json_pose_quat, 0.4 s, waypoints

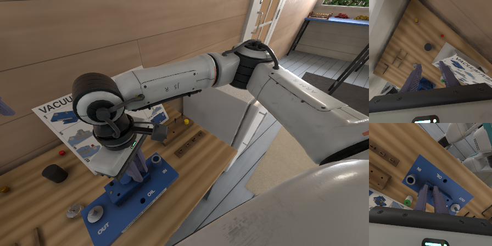R 345 12 934, 0 0 -100, -76 65 0, 17. L 540 282 1087, 0 0 -100, 91 -41 0, 54. Base. Camera 143 -34 1310, 63 -29 -72, -42 -91 0
{"right": {"position": [0.345, 0.012, 0.934], "rotation": [0.000, 0.416, -0.909, 0.000], "gripper": 0.017}, "left": {"position": [0.540, 0.282, 1.087], "rotation": [0.001, 0.840, 0.542, -0.001], "gripper": 0.054}, "base": [0.000, 0.000, 0.000]}

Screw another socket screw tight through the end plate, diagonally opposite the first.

{"right": {"gripper": 0.000}}
